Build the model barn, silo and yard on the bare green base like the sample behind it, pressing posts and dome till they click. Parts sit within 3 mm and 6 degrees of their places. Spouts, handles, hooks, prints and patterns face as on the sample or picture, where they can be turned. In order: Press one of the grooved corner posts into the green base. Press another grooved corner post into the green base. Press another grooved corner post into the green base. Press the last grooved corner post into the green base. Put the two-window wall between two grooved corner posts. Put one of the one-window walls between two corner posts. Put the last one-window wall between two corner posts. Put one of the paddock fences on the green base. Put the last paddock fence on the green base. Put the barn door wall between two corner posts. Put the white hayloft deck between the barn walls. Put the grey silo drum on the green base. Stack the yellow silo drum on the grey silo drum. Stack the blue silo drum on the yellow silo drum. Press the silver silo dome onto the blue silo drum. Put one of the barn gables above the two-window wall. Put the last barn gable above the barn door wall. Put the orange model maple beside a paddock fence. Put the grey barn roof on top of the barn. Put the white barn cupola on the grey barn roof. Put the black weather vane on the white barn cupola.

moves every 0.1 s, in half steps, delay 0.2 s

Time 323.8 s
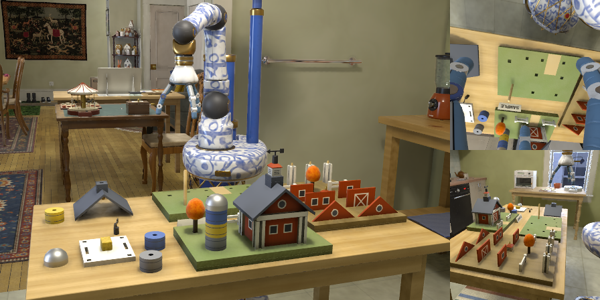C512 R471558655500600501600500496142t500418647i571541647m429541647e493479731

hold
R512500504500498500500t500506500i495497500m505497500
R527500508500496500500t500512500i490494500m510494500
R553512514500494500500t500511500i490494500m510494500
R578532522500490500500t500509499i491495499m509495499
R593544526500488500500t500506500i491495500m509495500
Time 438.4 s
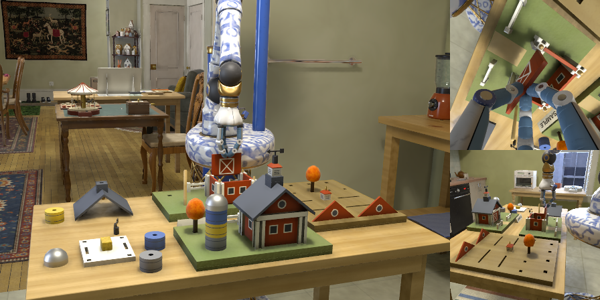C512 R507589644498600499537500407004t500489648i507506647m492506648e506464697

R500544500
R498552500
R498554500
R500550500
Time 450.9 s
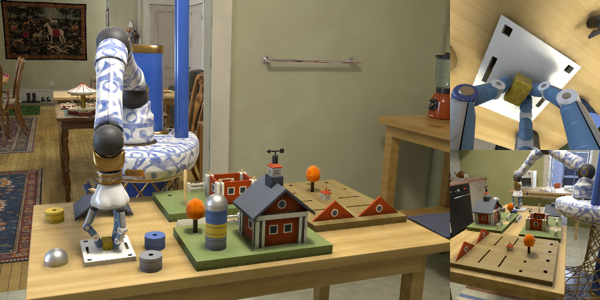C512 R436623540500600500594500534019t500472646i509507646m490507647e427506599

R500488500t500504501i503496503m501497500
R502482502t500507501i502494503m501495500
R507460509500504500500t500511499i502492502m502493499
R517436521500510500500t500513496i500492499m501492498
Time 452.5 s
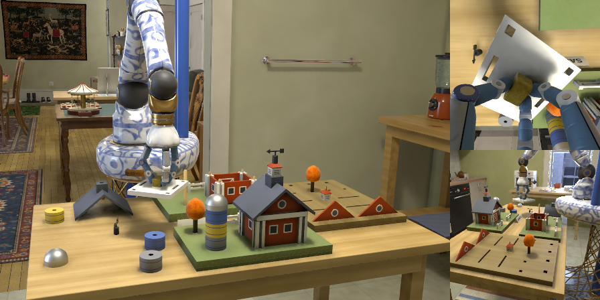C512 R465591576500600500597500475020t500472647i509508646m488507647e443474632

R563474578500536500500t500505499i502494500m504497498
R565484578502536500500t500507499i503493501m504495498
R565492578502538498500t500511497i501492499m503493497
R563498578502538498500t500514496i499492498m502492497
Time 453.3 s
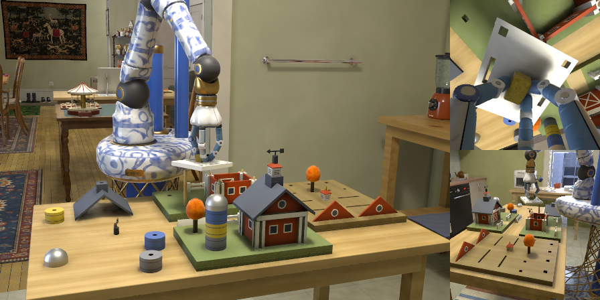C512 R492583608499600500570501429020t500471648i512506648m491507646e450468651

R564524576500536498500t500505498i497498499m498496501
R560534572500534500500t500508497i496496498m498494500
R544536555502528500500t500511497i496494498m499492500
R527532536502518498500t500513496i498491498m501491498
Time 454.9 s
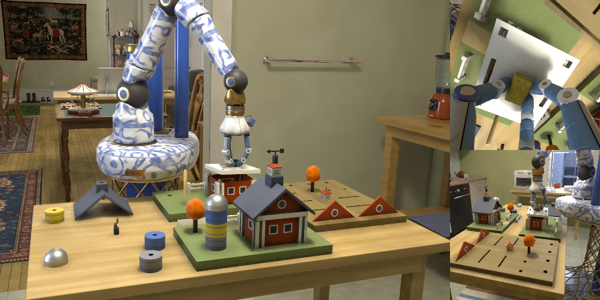C512 R511593631500600501538501408020t500472647i513507647m492509645e462471656

hold
R498500498502504498500
R496500497505510497500
R496500497505514495500
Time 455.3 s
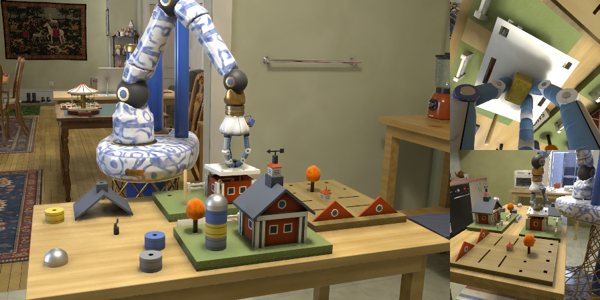C512 R511593631500600501538501408020t500472647i512507647m491508646e462471656

R496500499505514497500
R498500500504508499500
hold
hold
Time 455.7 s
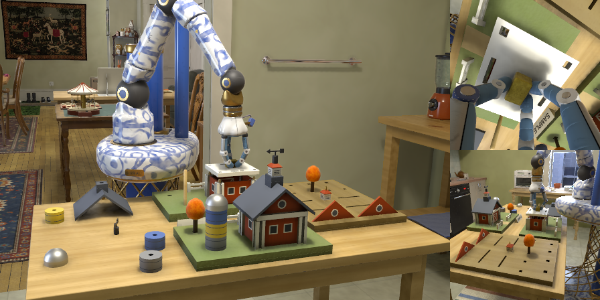C512 R511594631503600504530503405020t500472647i512507647m491508646e461471655

hold
R498504500
R498512502498500500500
R500516502e514506504
R500518502
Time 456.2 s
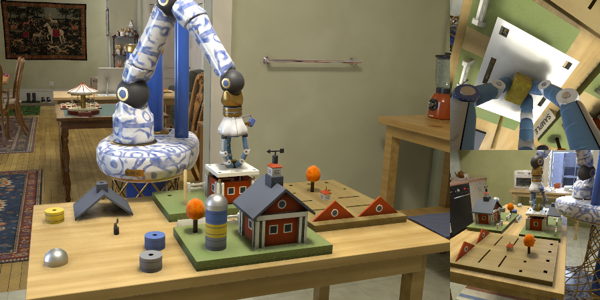C512 R511594631503600505530503405020t500472647i512507647m491508646e461471654

hold
R498504498
hold
hold
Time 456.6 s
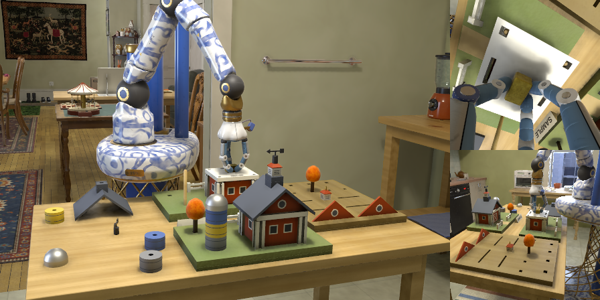C512 R511597631503600504530503405020t500472647i512507647m491508646e464472654

R500508500
R500514502
hold
R500500500t500502500i498499500m498497501
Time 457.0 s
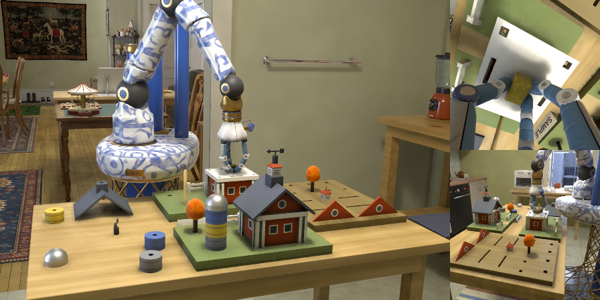C512 R511598631503600504530503405020t500472647i512507647m491508646e464473654

Rt500503499i497497499m497495500
Rt500505499i496496499m496492501
Rt500509498i495494498m496490500
Rt500511496i495493497m496489499
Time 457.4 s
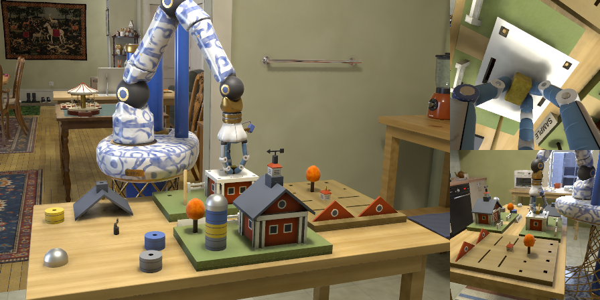C512 R511599631503600504530503405021t500470647i511507647m490508647e464473654

Rt500495499i507502499m488500500
Rt500484498i509505499m489503499
Rt500482498i509505499m490504499
Rt500485499i510507499m492507498
Rt500499501i513508501m490509499
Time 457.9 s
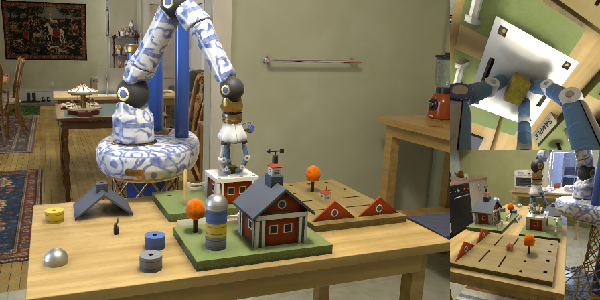C512 R511599631503600504530503405036t500460646i516509646m482509647e465473654

R500500500t500506501i513508501m488509500
Rt500508501m491505501
Rt500505500i505502500m495502501
hold
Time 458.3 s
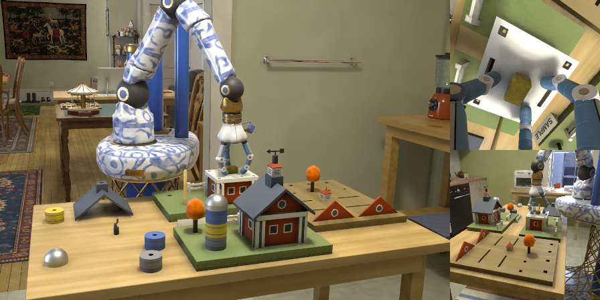C512 R511599631503600504530503405059t500457647i529517647m471518646e465473654

hold
R500478500i503501500m498501500
R497458495
R486452472m498501500
R474462442i501501500
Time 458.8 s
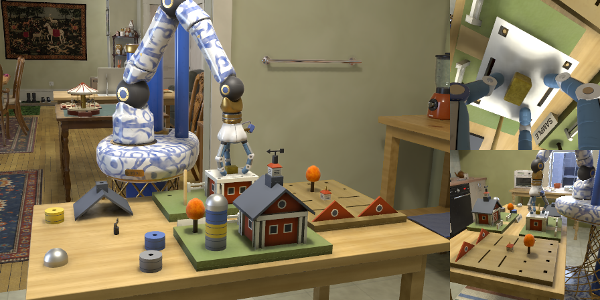C512 R511598631503600504530503405061t500460647i533519647m467519646e464472654

R466480416
R460496403498500502500
R458504399
R459504397
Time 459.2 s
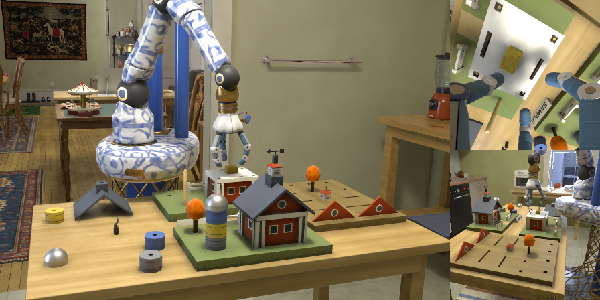C512 R506590621503600504530503405064t500460647i535520647m466520646e458470653

R457504397
R457502397496500501500
R456502399
R458504401
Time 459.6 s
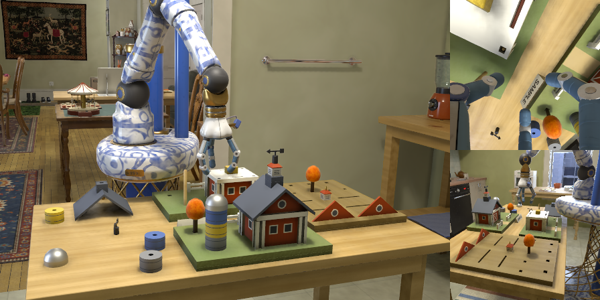C512 R497591599503600503530502405064t500460647i535520647m466520646e457473643

R458504399
R458504399498500502500
R456504399
R456506399
